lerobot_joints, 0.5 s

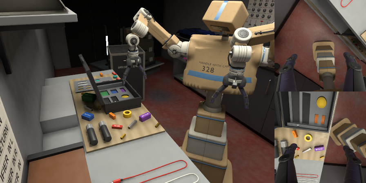R joints -6 131 8 113 -68 39 -14, 297 -464 223, 1 5 -100, -77 64 3, 126, tips 0 -74 146, 0 74 147. L joints 133 -6 -119 76 -67 48 -99, 406 59 228, 0 0 -100, 0 -100 0, 126, tips 0 75 146, 0 -74 147. Torso joints 509. Base. Camera 1298 -31 686, -83 -34 -45, -38 92 -1
{"right_j1.pos": -6.1, "right_j2.pos": 131.4, "right_j3.pos": 8.0, "right_j4.pos": 112.7, "right_j5.pos": -67.6, "right_j6.pos": 38.7, "right_j7.pos": -13.5, "right_grip.pos": 100, "right_thumb_x.pos": 0.0, "right_thumb_y.pos": -74.4, "right_thumb_z.pos": 146.1, "right_index_x.pos": 0.0, "right_index_y.pos": 73.7, "right_index_z.pos": 146.7, "left_j1.pos": 132.5, "left_j2.pos": -6.5, "left_j3.pos": -119.0, "left_j4.pos": 76.0, "left_j5.pos": -67.4, "left_j6.pos": 47.8, "left_j7.pos": -98.6, "left_grip.pos": 100, "left_thumb_x.pos": 0.0, "left_thumb_y.pos": 74.6, "left_thumb_z.pos": 146.0, "left_index_x.pos": 0.0, "left_index_y.pos": -74.0, "left_index_z.pos": 146.6, "t1.pos": 509.4, "forward.pos": 0.0, "left.pos": 0.0, "turn_left.pos": 0.0}

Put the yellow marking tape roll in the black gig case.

{"right_j1.pos": -11.2, "right_j2.pos": 135.6, "right_j3.pos": 11.3, "right_j4.pos": 113.1, "right_j5.pos": -65.6, "right_j6.pos": 38.4, "right_j7.pos": -16.1, "right_grip.pos": 100, "right_thumb_x.pos": 0.0, "right_thumb_y.pos": -74.4, "right_thumb_z.pos": 146.1, "right_index_x.pos": 0.0, "right_index_y.pos": 73.6, "right_index_z.pos": 146.8, "left_j1.pos": 132.6, "left_j2.pos": -6.5, "left_j3.pos": -119.0, "left_j4.pos": 76.1, "left_j5.pos": -67.4, "left_j6.pos": 47.8, "left_j7.pos": -98.6, "left_grip.pos": 100, "left_thumb_x.pos": 0.0, "left_thumb_y.pos": 74.6, "left_thumb_z.pos": 146.0, "left_index_x.pos": 0.0, "left_index_y.pos": -74.0, "left_index_z.pos": 146.6, "t1.pos": 509.4, "forward.pos": 0.0, "left.pos": 0.1, "turn_left.pos": 0.0}
